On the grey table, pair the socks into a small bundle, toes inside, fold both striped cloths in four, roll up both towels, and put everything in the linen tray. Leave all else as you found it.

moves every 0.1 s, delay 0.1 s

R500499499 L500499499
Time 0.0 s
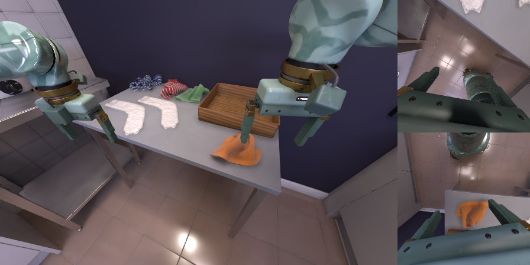C540 R543553307499600500400499507110e608506275 L426567324500600501600500492110e377519271 E504541

E509497
E532491
R500500500 L500500500 E566481
E599471
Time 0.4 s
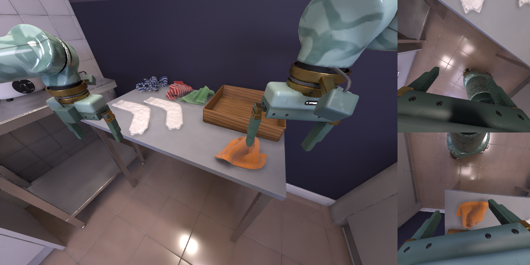C539 R547553304499600500401499514110e611506268 L433568329500600501599500486110e380519279 E508540

E625463
E638460
E637460
E620465
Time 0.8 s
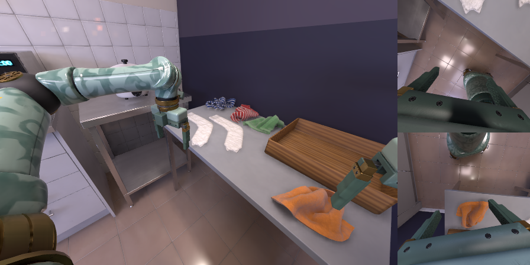C530 R577556271500600501421499561110e614509209 L489571349501600500579500439110e418522331 E537532

E591473
E554484
hold
hold
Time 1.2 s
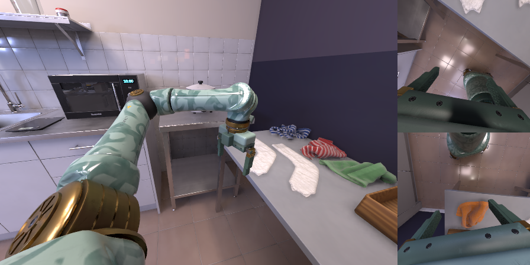C524 R586558240500600501448499586110e598511169 L533573345501600500551500414110e461524354 E559525

hold
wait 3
R499498499 L499498499
R499494499e499496499 L499494499e499498500
R498488499e497490499 L499488499e498492499
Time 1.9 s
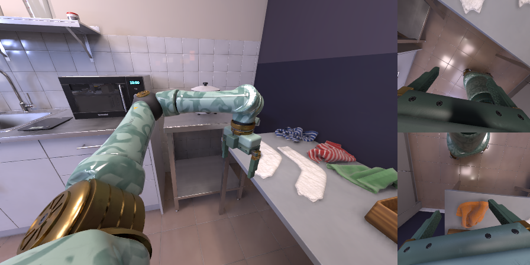C524 R586558239500600501450499587110e597511167 L535573345501600500550500413110e463524355 E560525

R498481499501500499500e494482499 L498481499501500499500e498485497
R498476499e492477498 L498476499e498479496
R499471499e490473499 L499471500e499475495
R499470499e490473499 L499470500e500475495
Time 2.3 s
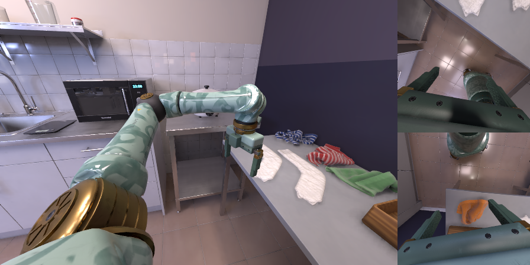C524 R589558241501600501450499586110e598512168 L538573347502600501550500413110e466526356 E560525

R500474500e491475500 L500473500e500477495
R500479500e493479500 L500479499e500480496
R500481500e494481500 L500481499e500482497
R500480500e494480500 L500480500e499481496
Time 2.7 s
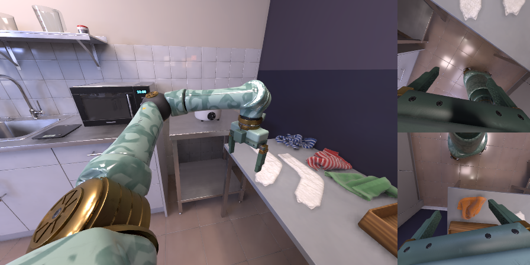C524 R593556243501600501450499587110e599510170 L542571349501600501550500413110e470525357 E560525

R499480499e494479500 L499480500e499480496
R499480499e494478500 L499480500e500479496
R500478500500500500500e493477500 L500478500500500500500e500478496
R501480500e494479501 L500480500e501480496
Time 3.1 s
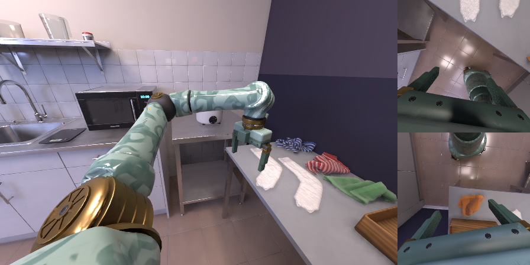C524 R597557245501600501450499586110e600510172 L546571351501600501550500413110e473526357 E560525

R501483500e495480501 L500483500e501482497
R501487501500500500500e496482501 L500487500e501484497
Re498489501 L500493500500500500500
hold
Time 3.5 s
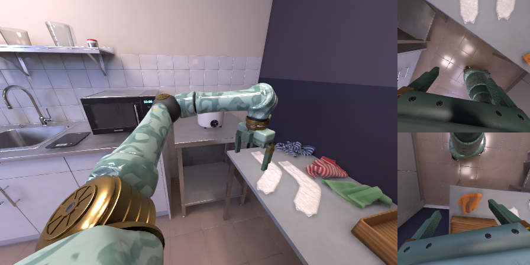C524 R601559247500600501450499587110e601511175 L549573353501600500550500413110e477527358 E560525

L501500500
hold
R499497499500500500500 L499498499500500500500
R499498499
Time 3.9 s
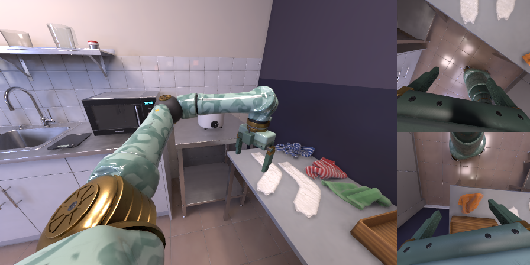C524 R601560248500600501450499587110e601512175 L550575354501600500550500413110e478528358 E560525

E491504
L500499500 E469514
E436529
E403544
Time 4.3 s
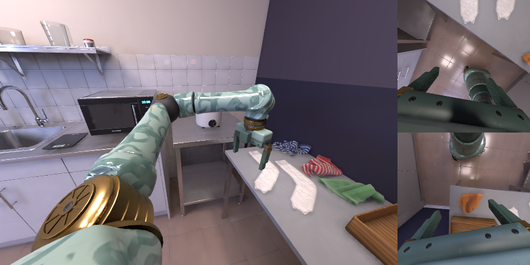C525 R601559251500600501447499585110e603511179 L546574355501600500553500415110e473527357 E558526

E376556
E360563
E358564
E370559
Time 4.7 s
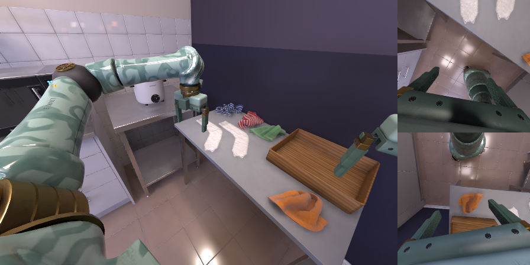C537 R581556294500600501415499552110e616507230 L486570363501600501585500447110e420523332 E531538

E394548
E429532
hold
hold
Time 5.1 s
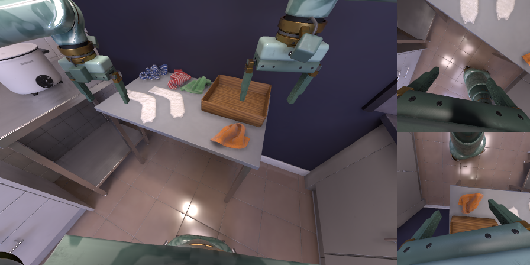C549 R543552327499600501400499506110e603504286 L426566342500600501600500493110e383520285 E503551

hold
hold
hold
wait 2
B501501500
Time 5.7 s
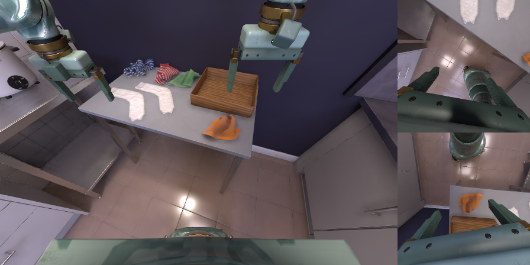C551 R538551329499600501400499501110e600503292 L420566338500600501600500499110e380519278 E500552

B502502499
B504505498
B506507497
B508510495
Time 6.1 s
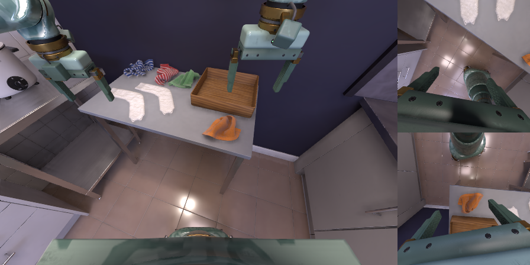C551 R538551329499600501400499501110e600503292 L420566338500600501600500499110e380519278 E500552

B510512494
B512515493
B513517493
B515519492
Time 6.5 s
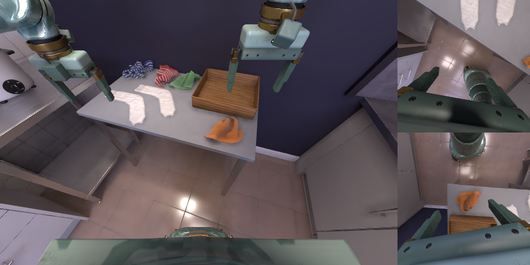C551 R538551329499600501400499501110e601503292 L420566338500600501600500499110e381519277 E500552

B517521491
B519523490
B520524489
B522526488
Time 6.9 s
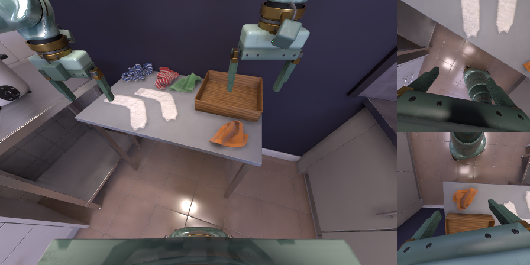C551 R538551329499600501400499501110e601503291 L420566338500600501600500499110e381519277 E500552

B523527488
B524529487
B525530487
B526531486
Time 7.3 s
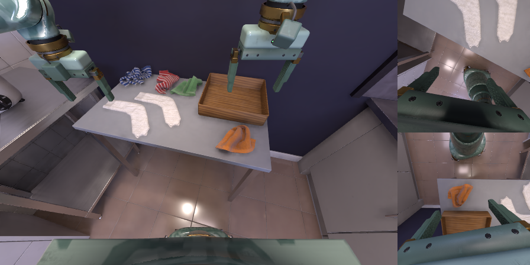C551 R538551329499600501400499501110e601503291 L420566338500600501600500499110e381519276 E500552

B527532486
B527533485
B527533485
B528534485
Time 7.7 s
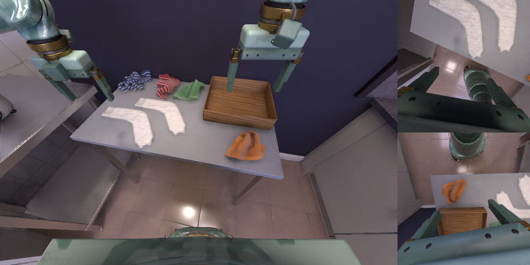C551 R538551329499600501400499501110e602503291 L420566338500600501600500499110e382519276 E500552

B528534485
B528534485
B528533485
B527533485
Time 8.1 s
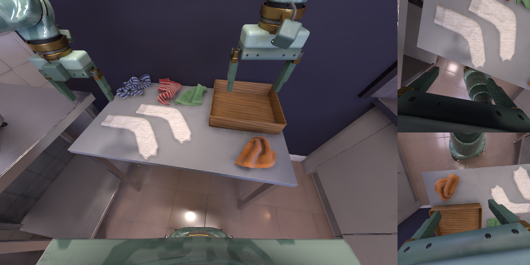C551 R538551329499600501400499501110e602503291 L420566338500600501600500499110e382519276 E500552

B527532486
B526532486
B525531486
B524530487
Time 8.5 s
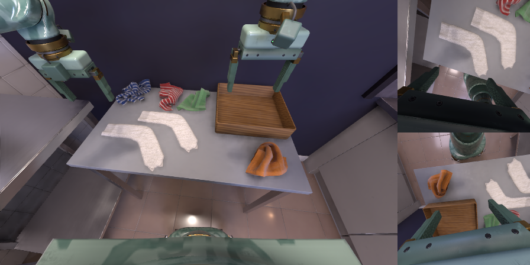C551 R538551329499600501400499501110e602503291 L420566338500600501600500499110e382519276 E500552

B524528488
B523526488
B521525488
B519524489
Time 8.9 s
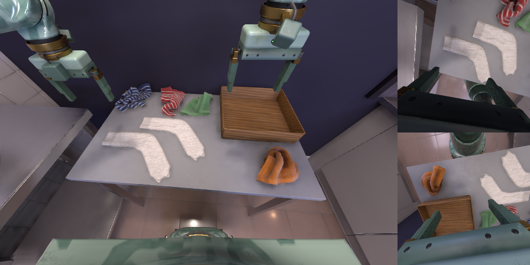C551 R538551329499600501400499501110e601503291 L420566338500600501600500499110e381519276 E500552

B518522491
B516520492
B514518492
B513515493
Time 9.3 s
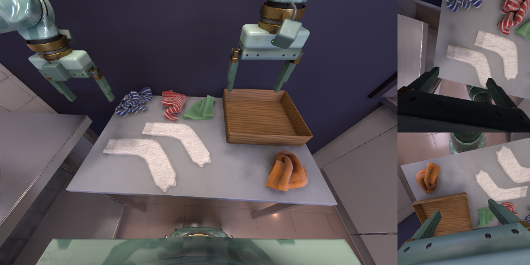C551 R538551329499600501400499501110e601503291 L420566338500600501600500499110e381519277 E500552

B511513494
B509511495
B507509496
B505506497
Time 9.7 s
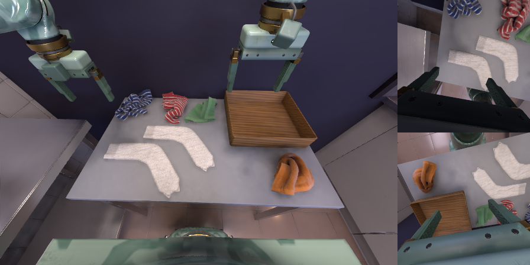C551 R538551329499600501400499501110e601503292 L420566338500600501600500499110e381519278 E500552

B503503498
hold
hold
hold
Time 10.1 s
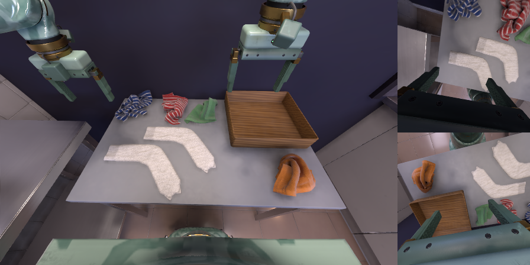C551 R538551329499600501400499501110e600503292 L420566338500600501600500499110e380519278 E500552

hold
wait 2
R493507496500505500494 L499506499500500500494
R485514493500509500487 L498512498500500500487
R479519491500511500500 L497516497
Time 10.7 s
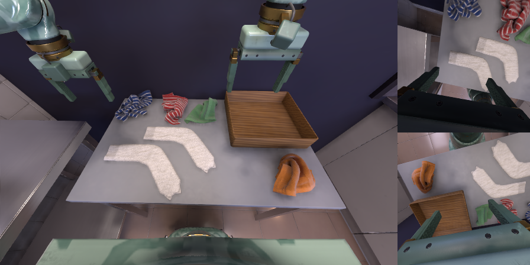C551 R537552329499600501400499504105e600504293 L420567338500600501600500499104e380520278 E500552

R477521490500511500494 L497518497500500500494
R476523489500511500500 L497519497
R475524489500511500494 L497521497500500500494
R473525488500511500500 L497522497
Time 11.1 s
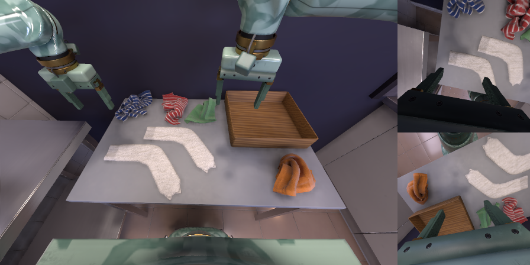C551 R527561325500600500402500520091e595508298 L419574337500600501600500499091e378523277 E500552

R472527488500511500494 L496523496500500500494
R472528487500511500500 L496523496
R472528487500512501493 L496523496500500500493
R472528487500512501500 L497523497
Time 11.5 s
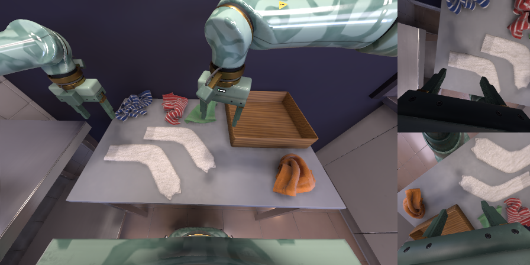C551 R515573320501600500407501536079e586514304 L418584336500600500600500499079e377528276 E500552

R472528487500511500494 L497523496500500500494
R473528487501511500500 L496523496
R474527487501511500494 L496523496500500500494
R475527488500511500500 L497522497
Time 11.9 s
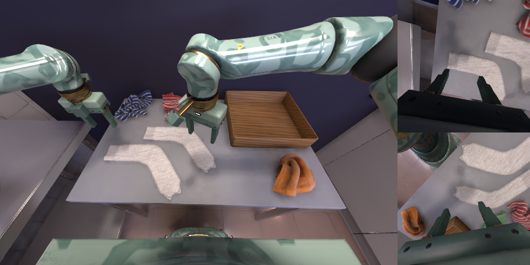C551 R503585315501600500414500551066e575522308 L416594335500600500600500499066e376532275 E500552

R477526488500511501500 L497521497
R478526488500509501500 L497521497
R479526488500508500495 L497521496500500500495
R479527487500507500500 L497521496
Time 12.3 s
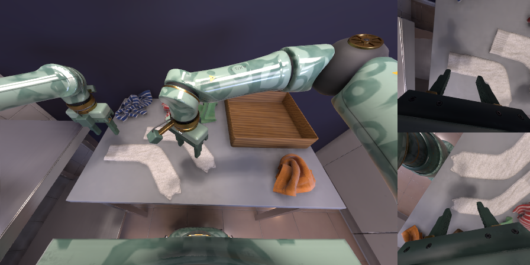C551 R493597310500600500423500564060e565530311 L415604334500600500600500499060e375536275 E500552

R480528487501507501500 L497522496
R480529487501506501500 L498522496
R480529487500506501495 L498521496500500500495
R481528487500507500500 L497520496
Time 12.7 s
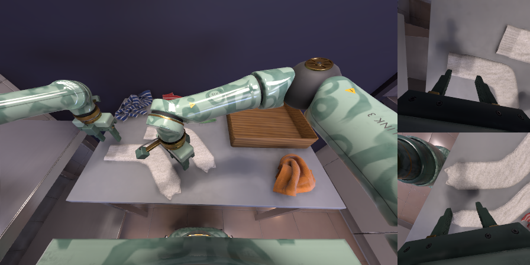C551 R484609305500600500430500571055e555539311 L413614333500600500600500499055e375540274 E500552

R482526488500507500500e481524495 L497520496
R483524489500507501500 L497519497
R485522489500507501495 L498517497500500500495
R487519491501506500500 L499514497
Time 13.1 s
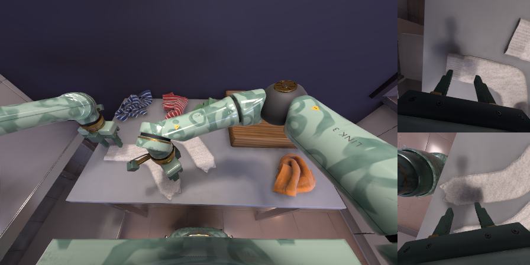C551 R476621300500600499438501578050e546549309 L412622331500600500600500499050e375543274 E500552

R490516493501506500500 L499512497
R494509495 L499507498
R498503498
hold
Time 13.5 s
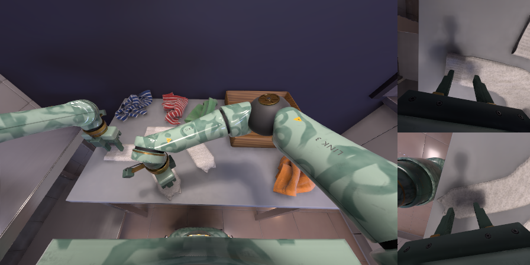C551 R472627297500600500444500583045e541554307 L412628330500600499600500499045e375545274 E500552

hold
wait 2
R500503500500501500500 L500503500
R500506500 L500506500e502500503
R500508499500500500500 L501508500e502500503
